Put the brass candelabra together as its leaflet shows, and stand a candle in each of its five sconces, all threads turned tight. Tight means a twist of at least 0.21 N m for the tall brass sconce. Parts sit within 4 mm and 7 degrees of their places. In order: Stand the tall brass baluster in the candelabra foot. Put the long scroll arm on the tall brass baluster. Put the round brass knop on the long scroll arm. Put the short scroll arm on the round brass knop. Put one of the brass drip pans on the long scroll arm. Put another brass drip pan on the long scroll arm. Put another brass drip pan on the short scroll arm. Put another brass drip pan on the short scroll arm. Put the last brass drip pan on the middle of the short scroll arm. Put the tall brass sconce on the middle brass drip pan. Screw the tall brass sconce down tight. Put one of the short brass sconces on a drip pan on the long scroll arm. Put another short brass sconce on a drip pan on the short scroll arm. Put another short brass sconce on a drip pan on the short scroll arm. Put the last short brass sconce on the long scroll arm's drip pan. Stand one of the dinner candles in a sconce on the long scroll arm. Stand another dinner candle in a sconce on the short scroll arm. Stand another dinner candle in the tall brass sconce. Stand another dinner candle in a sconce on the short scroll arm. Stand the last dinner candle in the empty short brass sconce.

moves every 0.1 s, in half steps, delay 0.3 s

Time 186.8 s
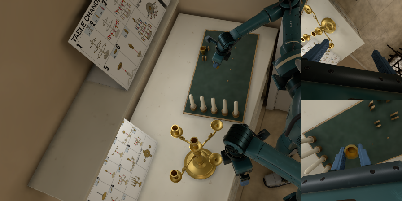C558 R505861503477596512545499589030e587792521 L512763339501600500522499403110e573728301

R476464380498480500500
R478464380498482500500
R480466381500482500500
R482468379500482500500
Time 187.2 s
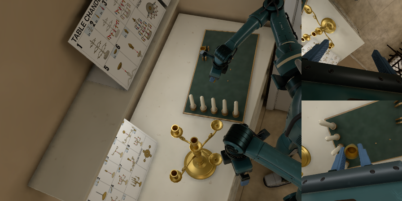C558 R500853480475596509533500594030e570793521 L512763339501600500522499403110e573728301

R484466378500480500500
R486468378498480500500e388480432
R488468378498482500500e395476421
R491468377500482502500e401476410
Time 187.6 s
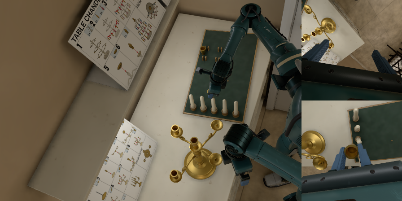C558 R495846453474596505520500598030e544792514 L512763339501600500522499403110e573728301

R493470377500480502500e413476403
R495472376500480500500
R499474377498480500500
R501474377498480500500
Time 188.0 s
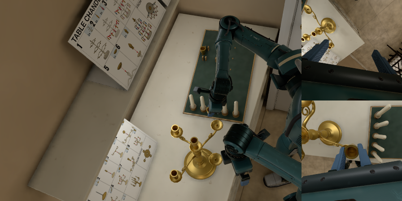C558 R493839426474597501506500600030e520788497 L512763339501600500522499403110e573728301

R500476379498482500500
R504482392498484502500
R504490409500486502500
R502498435500490502500
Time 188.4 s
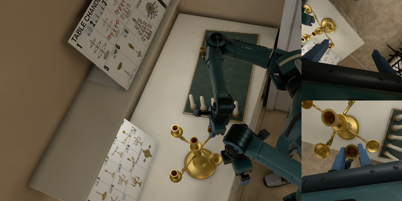C558 R493832396474597497489500599030e505784473 L512763339501600500522499403110e573729301

R501506457498494500500
R500506482498496500500
R501502496
hold
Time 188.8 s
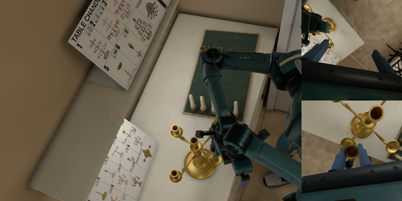C558 R494830377475597494479500598030e500782453 L512763339501600500522499403110e573729301

hold
hold
R500504500
R500508498502500500500
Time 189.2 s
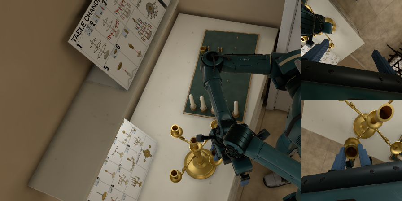C558 R494830373475596493477501597030e500782451 L512763339501600500522499403110e573729301

R500510498
R500510498e500498502
R500510500
R500508502
R500510500
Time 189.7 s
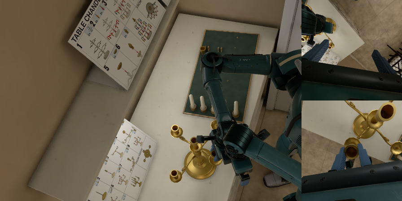C558 R494832373474596494477500597030e500783451 L512763339501600500522499403110e573729301

R500510500
R500510500
R500510500
R500510500
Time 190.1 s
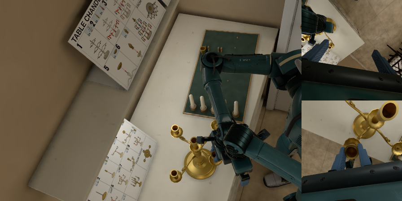C558 R494834373474596494477500597030e500783451 L512763339501600500522499403110e573728301

R500510500
hold
hold
hold
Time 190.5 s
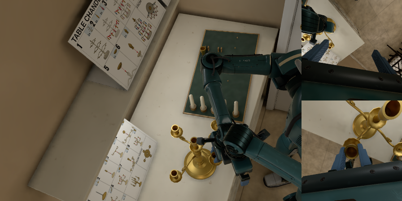C558 R494837373475596494477500597030e500784451 L512763339501600500522500403110e573728301

R500500500500500500513
hold
hold
hold
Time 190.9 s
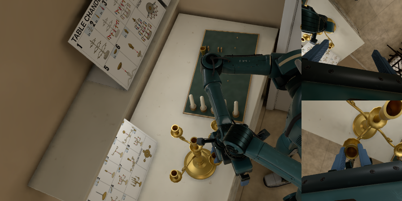C558 R494837373474596494477500597030e500785451 L512763339501600500522500403110e573728301

R504488501
R508468502
R510452512
R506448530500498498500
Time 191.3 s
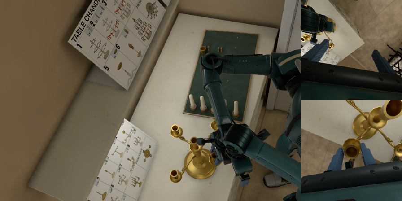C558 R494837373475597494477500597043e500785451 L512763339501600500522500403110e573728301

R501460560500496498505
R500480592501494496500
R499496613501492494500
R500510619501492494500
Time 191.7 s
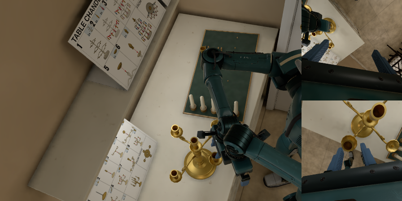C558 R495827377475597493476500597043e501781454 L512763339501600500522500403110e573728301

R500520621501492494500
R500526619503492495500e567518611
R500528619503494495500
R498530616503494497500
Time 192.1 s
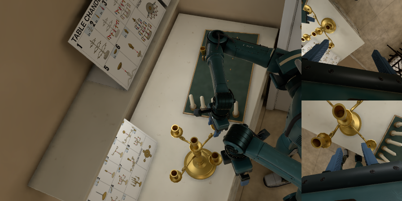C558 R495827402479597492470501596048e507783477 L512763339501600500522500403110e573728301

R498534618503492497500
R498536618503492495500
R498536616501492494500
R499538615503492495500
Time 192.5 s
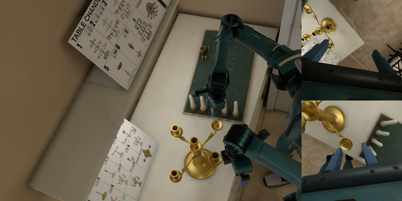C558 R494833428482598493465500594048e524788501 L512763339501600500522500403110e573729301

R497538614503492497500
R496540616503494497500
R498540616503494495500
R499540615503492495500
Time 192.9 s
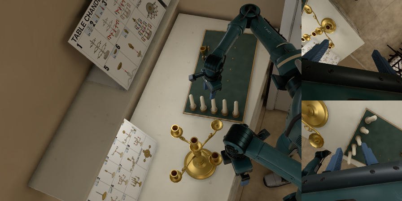C558 R494842454486599494459500591048e545792515 L512763339501600500522500403110e573728301

R497542612503492497500
R497544614503492497500
R499544615503492497500e530504505 Le500500498
R499544613503492497500
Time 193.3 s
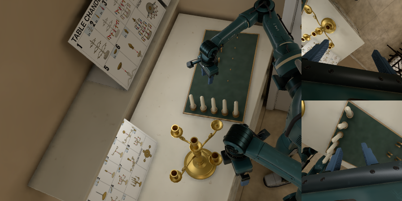C558 R493851480490599495455500589048e562793520 L512763339501600500522500403110e573728301

R497544612503492497500
R497546612503492497500
R498546610505492497500
R497548612505492497500
